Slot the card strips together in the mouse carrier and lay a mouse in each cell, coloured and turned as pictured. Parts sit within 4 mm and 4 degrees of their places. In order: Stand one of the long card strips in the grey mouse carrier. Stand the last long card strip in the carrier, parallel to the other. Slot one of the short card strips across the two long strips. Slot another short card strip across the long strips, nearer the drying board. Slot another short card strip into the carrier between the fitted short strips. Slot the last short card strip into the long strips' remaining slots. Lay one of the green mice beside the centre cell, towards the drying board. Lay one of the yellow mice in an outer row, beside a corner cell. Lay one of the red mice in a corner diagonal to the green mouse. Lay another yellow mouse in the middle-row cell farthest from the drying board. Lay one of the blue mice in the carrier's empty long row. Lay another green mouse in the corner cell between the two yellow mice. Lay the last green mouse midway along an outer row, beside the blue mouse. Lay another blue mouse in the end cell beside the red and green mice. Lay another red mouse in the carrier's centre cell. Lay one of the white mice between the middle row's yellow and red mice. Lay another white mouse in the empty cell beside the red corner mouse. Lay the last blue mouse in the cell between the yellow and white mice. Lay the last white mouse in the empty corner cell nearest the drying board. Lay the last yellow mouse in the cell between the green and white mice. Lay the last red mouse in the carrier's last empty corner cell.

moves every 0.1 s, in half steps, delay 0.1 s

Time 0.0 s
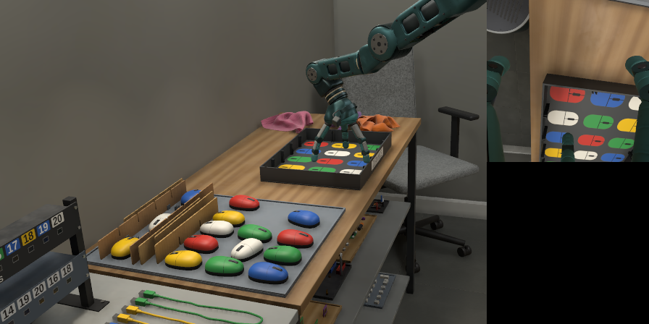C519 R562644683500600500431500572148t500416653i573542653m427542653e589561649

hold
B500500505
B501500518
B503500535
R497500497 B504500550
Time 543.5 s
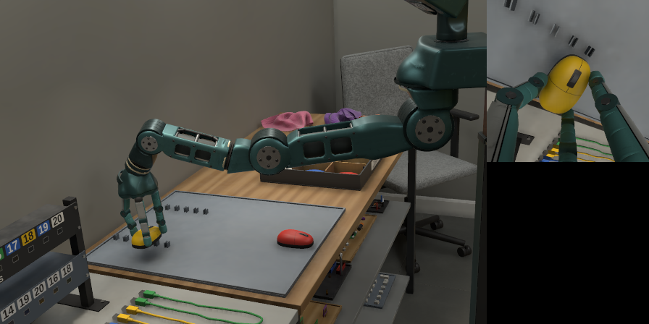C519 R431655598508600496591491460062t500462660i534520664m466520664e508608588

R502478499
R502482499
hold
hold
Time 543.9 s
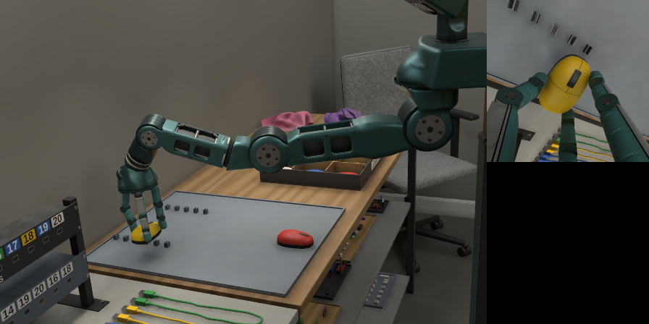C519 R432652598508600496591491459062t500462660i534520664m466520664e507607588

hold
R500496500
R500490500e500488500
R500480500e500478500
R500470500e500468500
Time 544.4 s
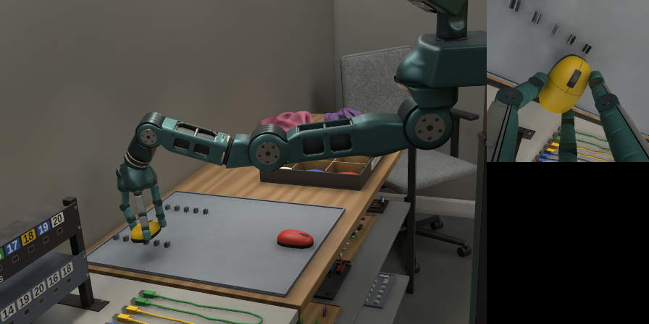C519 R431651598508600496591491460062t500462660i534520664m466520664e507605588

R500460500e500460500
R500450500e500452500
R500442500e501448502
R500452500e500454500
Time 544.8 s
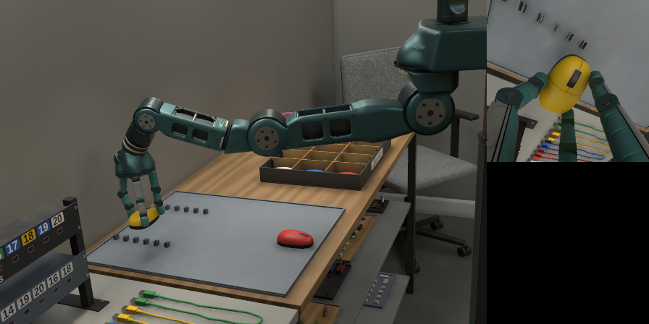C519 R431641598508600496591491459062t500462660i534520664m466520664e507597588

R502460499e500462500
R502462499e500462500
R500456500e500456500
R500454500e500454500
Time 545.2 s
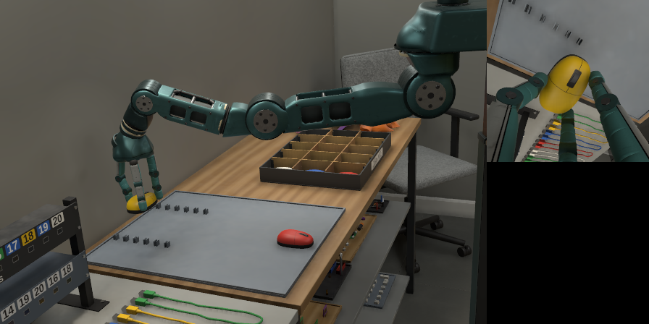C519 R432632598508600496591491459062t500462660i534520664m466520664e507587588

R500454500e500454500
R500456500e500456500
R500460500e500460500
R500460500e500460500
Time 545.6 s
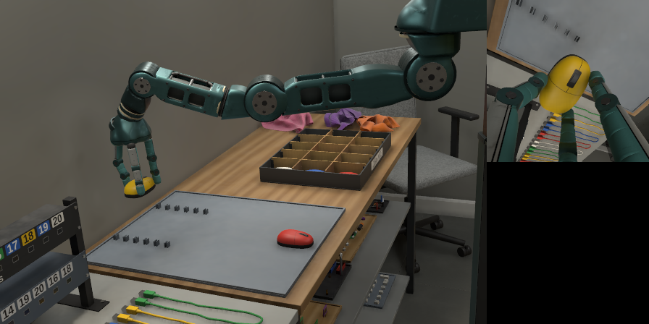C519 R431621598508600496591491459062t500462660i534520664m466520664e507575588

R500462500e500462500
R500464500e500464500
R500464500e500464500
R500466500e500466500
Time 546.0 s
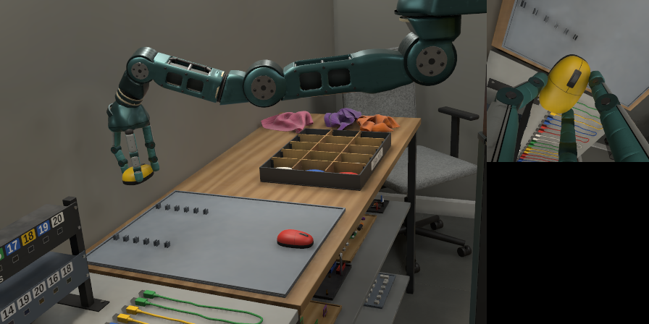C519 R431614598508600496591491459062t500462660i534520664m466520664e507569588

R500464500e503466501
R502464499e500464500
R502460499e500460500
R500462500e500460500
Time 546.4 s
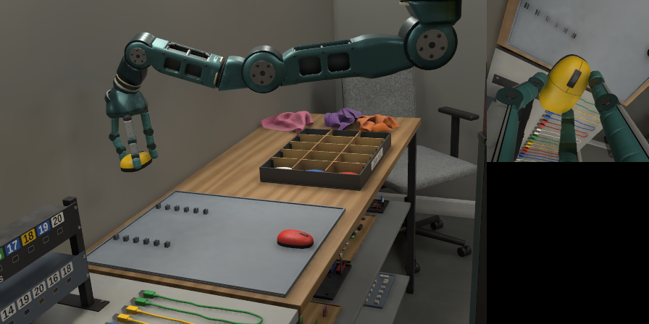C519 R432605598508600496591491459062t500462660i534520664m466520664e507559588

R500470500e500466500
R501480502e500478500
hold
R500498500
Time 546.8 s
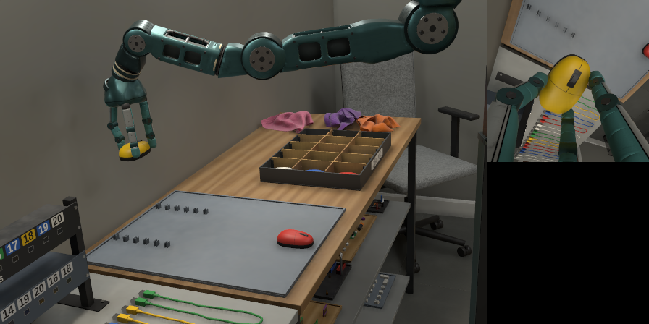C519 R432600598508600496591491459062t500462660i534520664m466520664e507554588

hold
hold
hold
hold
B495500500
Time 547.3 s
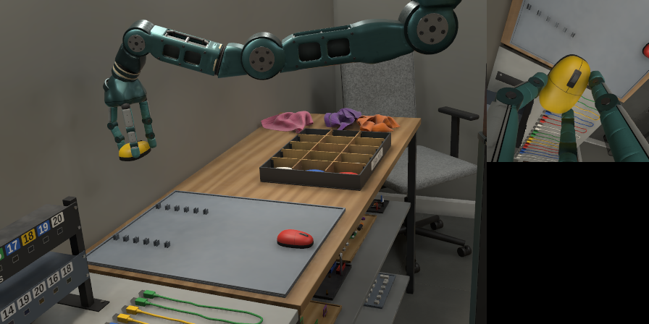C519 R431600598508600496591491459062t500462660i534520664m466520664e507554588

B485500500
B472500500
B462500500
B452500500
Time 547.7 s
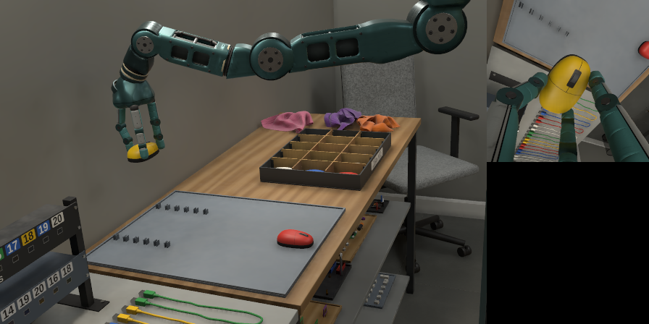C519 R439601597509600496591490459062t500462660i534520664m466520664e513554587

B445500501
B440500501
B436500501
B435500500
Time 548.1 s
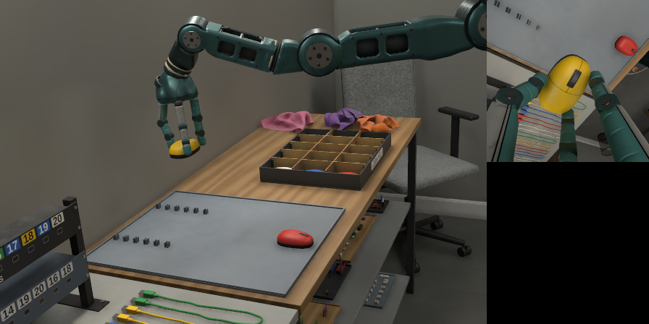C519 R464600595508600496591491460062t500462660i534520664m466520664e537554585

B436500500
B440500500
B445500500
B452500500
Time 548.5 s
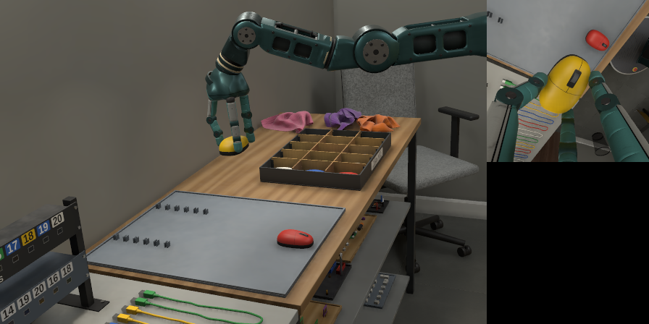C519 R492600593508600496591491460062t500462660i534520664m466520664e564554583

B461500501
B472500501
B484500500
hold
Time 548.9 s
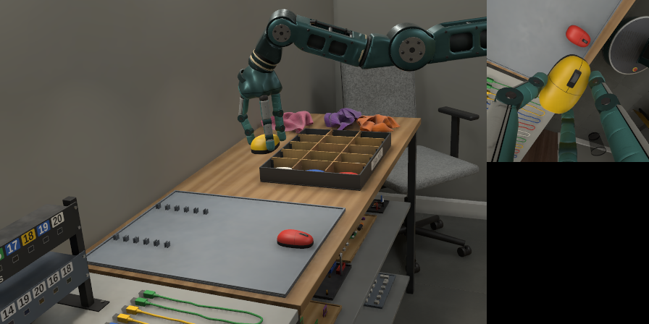C519 R508599591508600496591492460062t500462660i534520664m466520664e583554582

B500500495
B501500489
B500500481
B500500475
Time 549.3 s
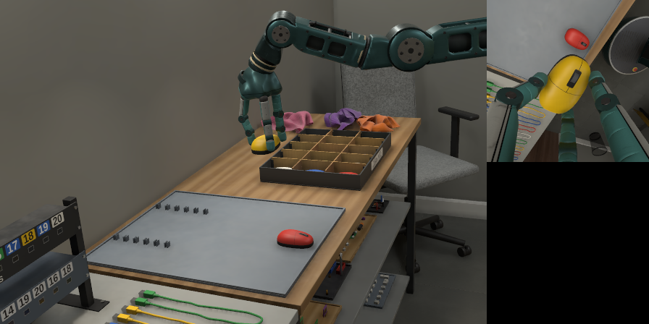C519 R507601595508600496590491458062t500462660i534520664m466520664e583554583

R506496504 B500500468
B500500462
B500500456
B500500451
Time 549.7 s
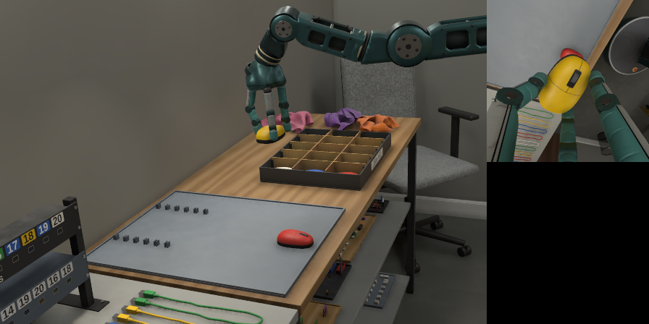C519 R512600617507600495585491447062t500462660i534520664m466520664e585554597

B500500445
B500500440
R503496501 B500500435
B500500431
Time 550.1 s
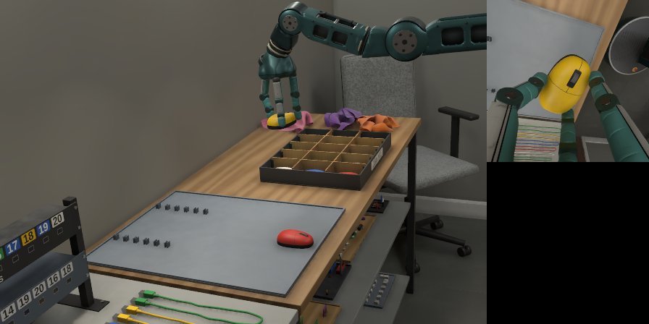C519 R520600644507600494575491435062t500462660i534520664m466520664e589554610

R501500502 B500500428
B500500425
R502500499500502500500 B500500422
R502498499 B500500419
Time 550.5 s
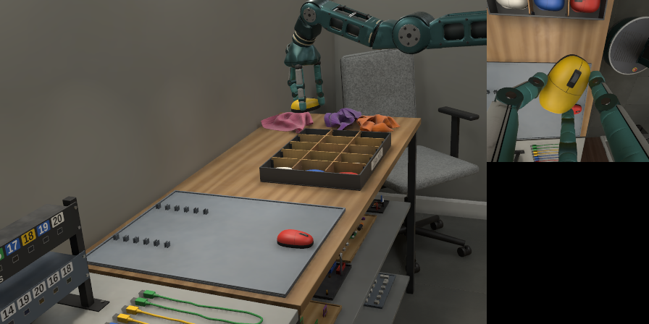C519 R540600680505600493559491420062t500462660i534520664m466520664e599554631

B500500417
B500500416
B500500416
B500500416
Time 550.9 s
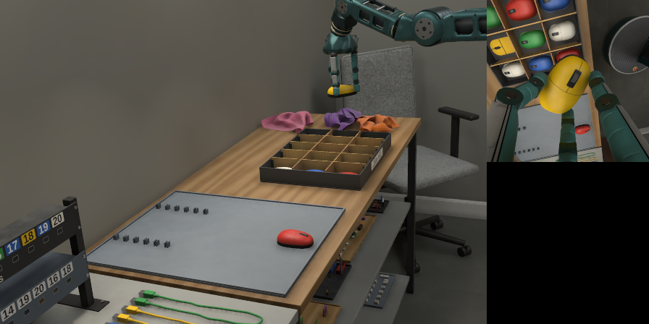C519 R571600713503600491536491407062t500462660i534520664m466520664e616554651

B500500416
B500500417
B500500419
B500500422
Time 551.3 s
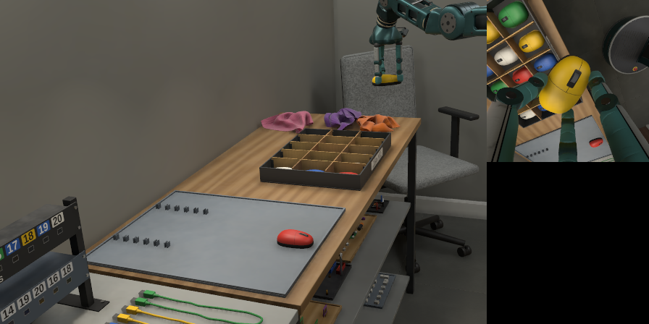C519 R610600738501600491512491401062t500462660i534520664m466520664e638554667

B500500425
B501500428
B501500431
B500500436
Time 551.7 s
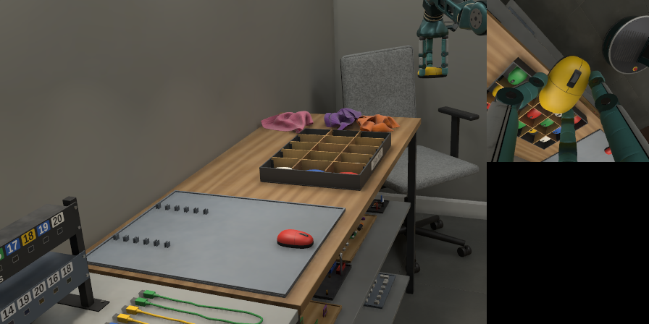C519 R649600752499600491489491401062t500462660i534520664m466520664e660554676

B500500441
B500500446
B500500451
B500500457
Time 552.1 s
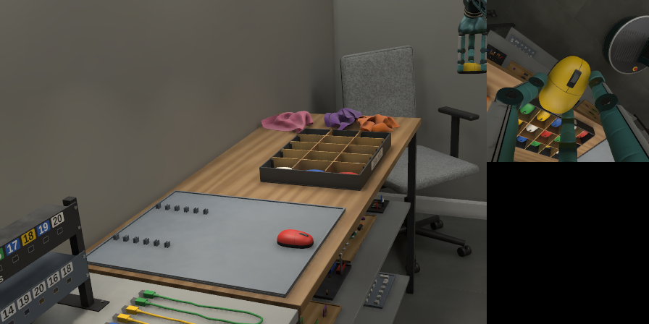C519 R681600756497600491472491404062t500462660i534520664m466520664e679554679

R498500501 B500500464
R496500501 B500500470
B500500476
R497498499500498500500 B500500483
